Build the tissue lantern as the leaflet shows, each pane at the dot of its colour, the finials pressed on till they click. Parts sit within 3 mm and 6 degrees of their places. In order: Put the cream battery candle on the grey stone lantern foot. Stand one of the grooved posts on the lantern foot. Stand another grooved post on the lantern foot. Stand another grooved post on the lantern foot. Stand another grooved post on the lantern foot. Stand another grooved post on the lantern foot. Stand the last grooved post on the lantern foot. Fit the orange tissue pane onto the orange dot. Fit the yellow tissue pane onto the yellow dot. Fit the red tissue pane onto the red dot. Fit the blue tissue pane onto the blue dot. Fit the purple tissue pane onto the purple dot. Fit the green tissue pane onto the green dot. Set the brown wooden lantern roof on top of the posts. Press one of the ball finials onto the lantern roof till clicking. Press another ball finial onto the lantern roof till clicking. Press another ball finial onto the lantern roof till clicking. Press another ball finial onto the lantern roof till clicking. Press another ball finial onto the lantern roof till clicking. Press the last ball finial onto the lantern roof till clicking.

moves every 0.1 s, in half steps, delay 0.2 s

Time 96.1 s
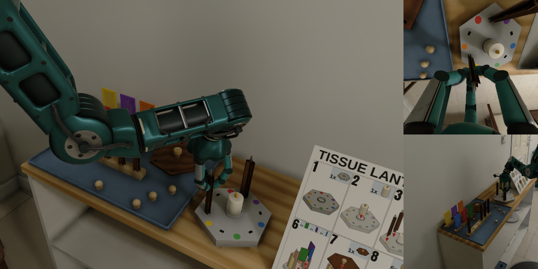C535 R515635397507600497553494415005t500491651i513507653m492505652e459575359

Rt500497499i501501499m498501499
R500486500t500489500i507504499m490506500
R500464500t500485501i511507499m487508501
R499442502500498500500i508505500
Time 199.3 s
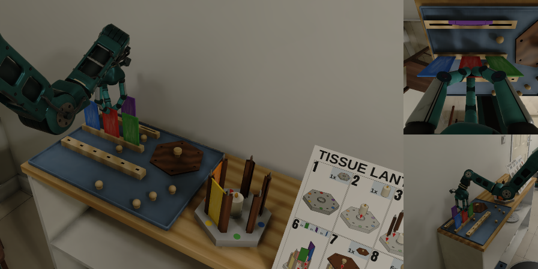C535 R440634473499600498555499416006t500491653i509505653m488507654e428593400

Rt500515493i484491489m519489489
Rt500527483i471483473m533481473
R500496500t500533474i463478458m541477459
R500478500i464479460
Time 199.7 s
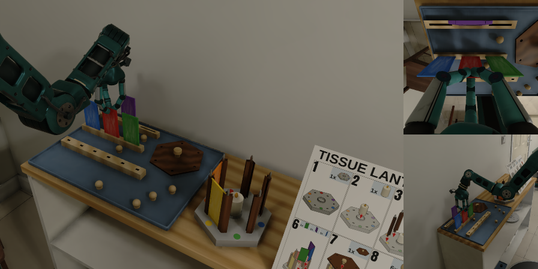C535 R440634473499600498555499416000t500494652i506503652m490506653e428593400

R502456500500498500500t500531476m539477461
R515448508503486496500i464479461
R536452517505468491500
R571470514504450484500
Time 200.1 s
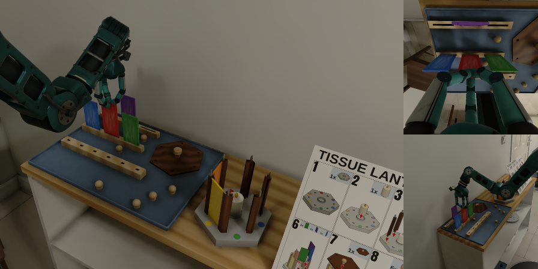C535 R441626474500600499558499419000t500495651i505503651m490506652e429591402

R604486506500438482500
R624502494498434482500
R633510486496434481500
R634518480494436483500
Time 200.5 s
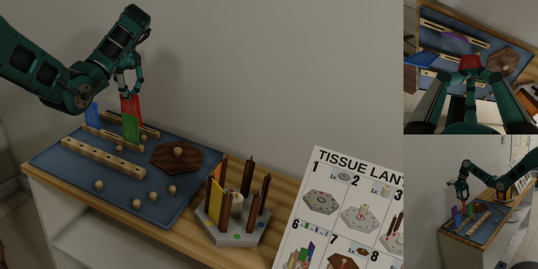C535 R462622475512599503586491450000t500495651i505503651m490506652e440583409

R630518475492438485500
R627516469490434485500
R622512460490428485500
R607506452490420485500
